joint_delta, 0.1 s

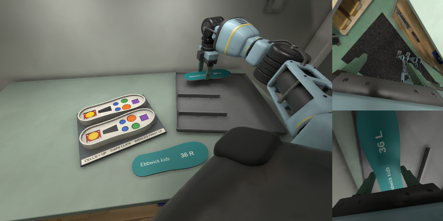R joints 116 61 -77 49 -98 96 105, 547 -626 63, 0 0 -100, -88 47 0, 70. L joints 38 121 14 99 125 -106 15, 359 480 320, 0 0 -100, 0 -100 0, 110. Torso joints 376. Base. Head -41 44. Camera 187 -55 422, 54 -48 -69, -66 -75 0

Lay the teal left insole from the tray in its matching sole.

R508496510572505530560492 L500500500499500500500500
